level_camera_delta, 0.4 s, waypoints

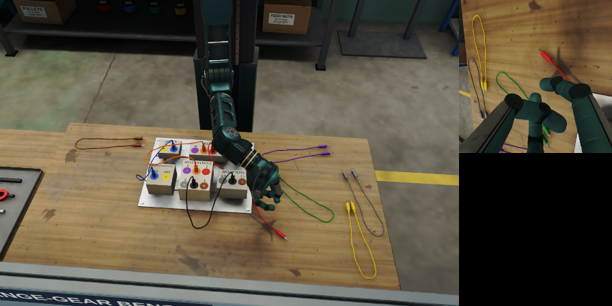R 137 920 565, 41 86 -28, -71 50 49, 25, tips 0 30 106, 14 8 152, -14 8 152. Base. Camera 1866, 0 77 63, 100 0 0

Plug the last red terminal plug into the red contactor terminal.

R496556474494520492501t500500500i500500500m500500500 B500500500
